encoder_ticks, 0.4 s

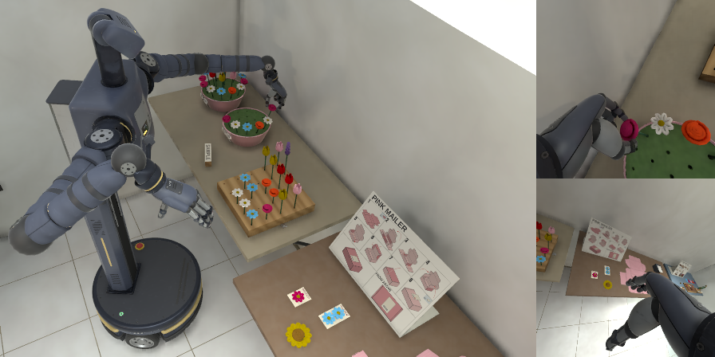R joints 93 107 -51 120 -79 91 -163, 329 -460 496, 0 0 -100, 100 0 0, 96, tips 15 -12 123, 21 106 124, 4 106 125, -13 107 122, -28 104 102. L joints 52 54 -44 51 70 -68 -12, 584 546 142, -29 -2 -96, -96 0 29, 24, tips 14 -19 124, 15 -71 125, 7 -45 63, -10 -43 56, -22 -41 51. Torso joints 819. Base. Camera 486 -1147 1321, 4 71 -70, 100 0 7
3104,3265,1473,3416,1154,3081,189,96,15,-12,123,21,106,124,4,106,125,-13,107,122,-28,104,102,2645,2667,1547,2629,2849,1279,1911,24,14,-19,124,15,-71,125,7,-45,63,-10,-43,56,-22,-41,51,819,0,0,2048

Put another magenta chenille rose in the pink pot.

3104,3265,1473,3415,1154,3081,189,96,15,-12,123,21,106,124,4,106,125,-13,107,122,-28,104,102,2607,2667,1552,2630,2855,1312,1907,8,15,-31,122,17,-59,123,7,-45,63,-10,-43,56,-21,-41,51,819,0,0,2048
